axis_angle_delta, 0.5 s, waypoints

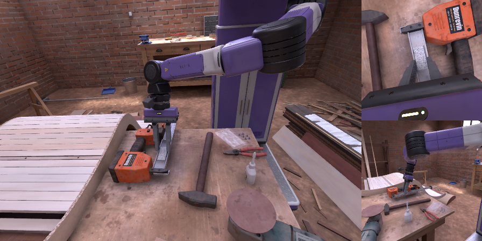R 588 -518 55, 31 -2 -95, -7 -100 0, 29. Camera 1068 -400 465, -85 -8 -53, -5 100 -7

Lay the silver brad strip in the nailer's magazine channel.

position: 0.0 0.0 -0.4; rotation: -0.15 -0.86 -0.48 0.1; gripper: 4.4
